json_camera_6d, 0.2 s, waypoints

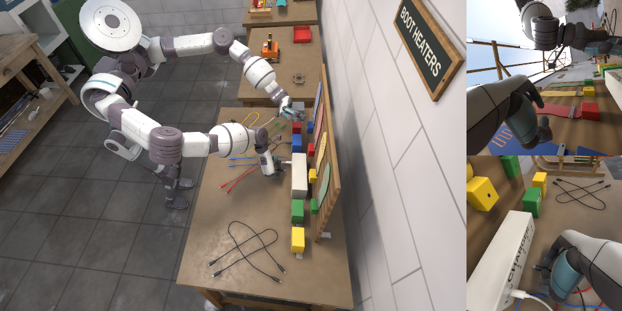R 237 80 1308, 59 28 75, -17 96 -22, 0, tips 25 42 133, 27 68 135, 9 56 78. L 334 -170 1208, 72 53 -44, 60 -17 78, 11, tips 24 -36 133, 26 -80 135, 9 -54 92. Base. Camera 1127, -11 -62 -78
{"right": {"position": [0.237, 0.080, 1.308], "rotation": [0.787, -0.002, -0.617, -0.172, 0.959, -0.223], "gripper": 0.000, "thumb": [0.025, 0.042, 0.133], "index": [0.027, 0.068, 0.135], "middle": [0.009, 0.056, 0.078]}, "left": {"position": [0.334, -0.170, 1.208], "rotation": [-0.339, 0.831, 0.441, 0.604, -0.168, 0.779], "gripper": 0.011, "thumb": [0.024, -0.036, 0.133], "index": [0.026, -0.080, 0.135], "middle": [0.009, -0.054, 0.092]}, "base": [0.000, 0.000, 0.000]}

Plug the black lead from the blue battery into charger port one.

{"right": {"position": [0.245, 0.085, 1.312], "rotation": [0.780, 0.002, -0.626, -0.178, 0.959, -0.219], "gripper": 0.000, "thumb": [0.026, 0.054, 0.127], "index": [0.030, 0.056, 0.128], "middle": [0.009, 0.056, 0.078]}, "left": {"position": [0.332, -0.169, 1.207], "rotation": [-0.339, 0.831, 0.442, 0.605, -0.168, 0.779], "gripper": 0.011, "thumb": [0.024, -0.035, 0.134], "index": [0.026, -0.080, 0.135], "middle": [0.009, -0.054, 0.092]}, "base": [0.000, 0.000, 0.000]}
